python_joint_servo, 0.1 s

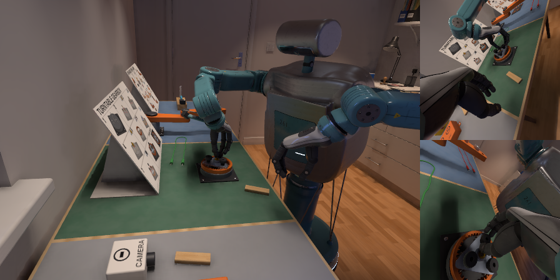R joints 113 4 -100 64 125 -111 -134, 502 -53 68, 0 1 -100, -96 -29 0, 25, tips 15 27 124, 24 67 125, 6 67 125. L joints 138 71 -112 116 113 -56 -20, 502 250 133, 0 0 -100, -50 87 0, 29, tips 15 -25 124, 24 -69 125, 6 -68 125. Torso joints 130. Base. Camera 996 563 440, -54 -75 -38, -82 57 5
right.servo_j([1.976, 0.070, -1.739, 1.124, 2.176, -1.933, -2.343])
right.gripper.move(0.025)
right.move_thumb(0.015, 0.027, 0.124)
right.move_index(0.024, 0.067, 0.125)
right.move_middle(0.006, 0.067, 0.125)
left.servo_j([2.400, 1.244, -1.956, 2.029, 1.970, -0.985, -0.352])
left.gripper.move(0.029)
left.move_thumb(0.015, -0.025, 0.124)
left.move_index(0.024, -0.069, 0.125)
left.move_middle(0.006, -0.068, 0.125)
torso.move(0.130)
base.move(0.000, 0.000, 0.000)

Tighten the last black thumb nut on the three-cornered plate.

right.servo_j([1.977, 0.063, -1.742, 1.116, 2.174, -1.936, -2.343])
right.move_thumb(0.014, 0.026, 0.124)
right.move_index(0.024, 0.066, 0.125)
left.move_index(0.024, -0.068, 0.125)
